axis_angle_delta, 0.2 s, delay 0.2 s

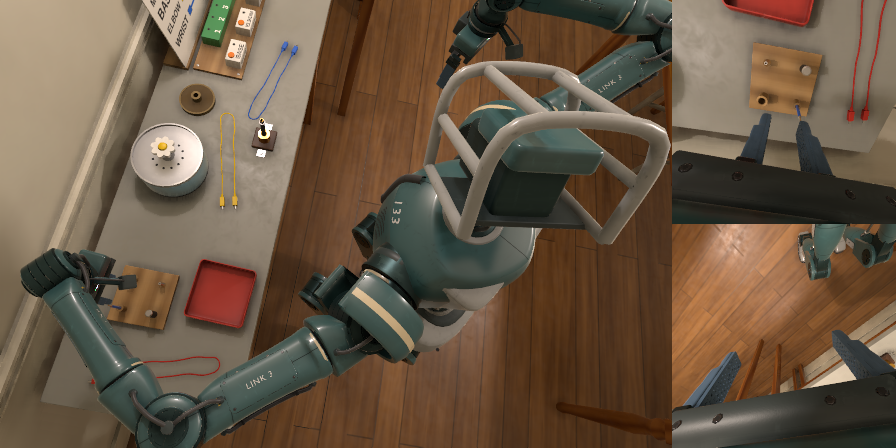R 232 -345 300, 0 0 -100, 0 100 0, 110. L 459 491 155, 0 0 -100, -45 89 -1, 32. Base. Camera 117 338 1026, 10 -29 -95, -75 -65 12

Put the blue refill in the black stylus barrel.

right position: 0.0 0.0 0.0
left position: -0.4 3.2 -2.6; rotation: 0.01 -0.06 1.00 0.7
base: 0.0 0.0 0.0
